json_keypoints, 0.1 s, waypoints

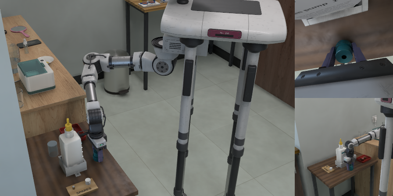R 495 343 16, 0 -1 -100, 65 -76 0, 46. Base. Camera 26 1685 1204, 15 -84 -53, -98 -18 1
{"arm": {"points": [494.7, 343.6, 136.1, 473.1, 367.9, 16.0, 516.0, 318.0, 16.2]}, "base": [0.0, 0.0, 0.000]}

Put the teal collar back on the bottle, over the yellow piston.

{"arm": {"points": [494.7, 344.6, 190.8, 477.7, 366.2, 70.5, 515.0, 322.3, 71.1]}, "base": [-0.2, 0.1, 0.000]}
